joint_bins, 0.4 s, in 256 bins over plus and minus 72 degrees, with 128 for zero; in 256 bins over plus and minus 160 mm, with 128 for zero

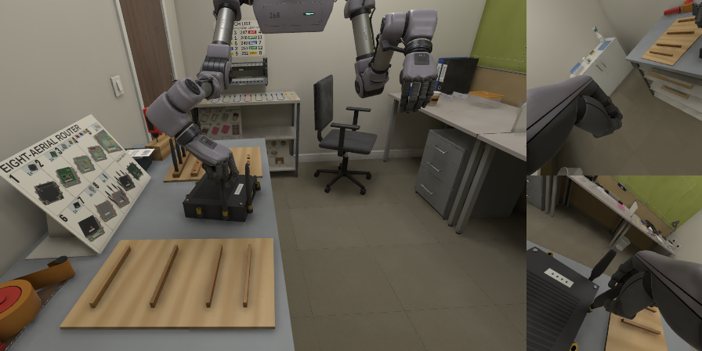R joints 36 6 59 44 -92 -82, 572 -216 1006, -2 4 -100, 15 99 4, 22, tips 14 29 124, 22 65 125, 5 65 125, -11 40 65, -27 38 58. L joints 8 12 127 19 -97 -3, 468 280 1167, 1 0 -100, -97 25 -1, 0, tips 14 -39 124, 21 -48 125, 5 -49 125, -11 -51 122, -29 -52 109. Torso joints 676. Base. Camera 1220 -70 1366, -88 -4 -47, -3 100 -3

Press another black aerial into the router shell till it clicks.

117 131 166 129 120 160 75 128 125 128 128 131 128 128 131 128 128 128 129 128 128 128 128 128 128 128 128 128 0 128 128 128 128 128 128 128 128 128 128 128 128 128 128 128 128 128 128 128
